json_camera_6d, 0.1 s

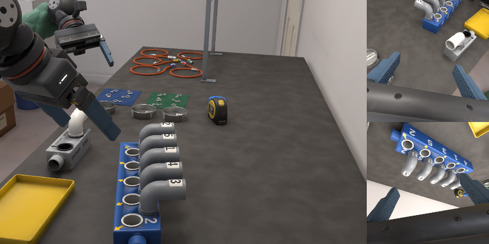R -147 3 634, 42 61 67, -76 -16 63, 110. L -239 -145 1099, 45 80 -39, -87 29 -41, 96. Camera 461, 4 -92 -39
{"right": {"position": [-0.147, 0.003, 0.634], "rotation": [-0.491, 0.774, -0.400, -0.761, -0.158, 0.629], "gripper": 0.110}, "left": {"position": [-0.239, -0.145, 1.099], "rotation": [0.214, -0.523, -0.825, -0.868, 0.286, -0.406], "gripper": 0.096}}

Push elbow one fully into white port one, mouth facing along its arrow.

{"right": {"position": [-0.131, -0.005, 0.647], "rotation": [-0.570, 0.766, -0.296, -0.683, -0.242, 0.689], "gripper": 0.110}, "left": {"position": [-0.196, -0.112, 1.066], "rotation": [0.223, -0.483, -0.847, -0.913, 0.200, -0.355], "gripper": 0.096}}
